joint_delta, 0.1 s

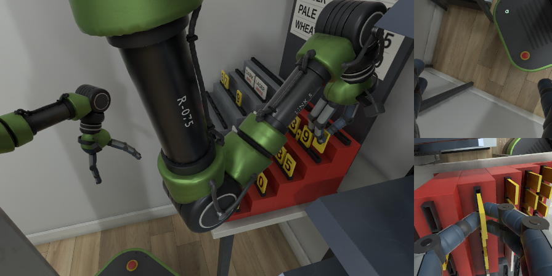R joints 23 4 131 -7 -101 -164, 432 -374 224, -3 12 -99, -75 65 10, 0, tips 0 -9 145, 12 7 147, -12 8 147. L joints 3 -29 114 2 -110 -40, 240 164 -27, 14 -44 -89, -83 43 -35, 126, tips 0 75 145, 12 -74 147, -12 -74 147. Torso joints 669. Base. Camera -70 -391 549, 65 43 -62, 55 -83 1

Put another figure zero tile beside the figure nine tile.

R499489493499520503500t500514494i500488495m500489495 L499500500500500501500 B500500500
